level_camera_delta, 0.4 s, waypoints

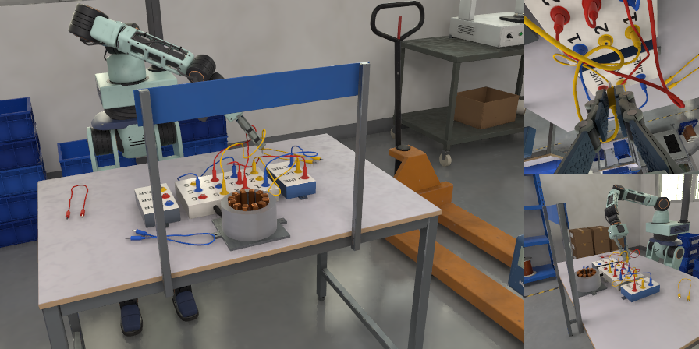R -29 572 1513, 53 83 18, -31 0 95, 11. Base. Camera 1546, -1 41 91, 100 3 0

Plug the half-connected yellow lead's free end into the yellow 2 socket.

R500505500500500500489 B500500500
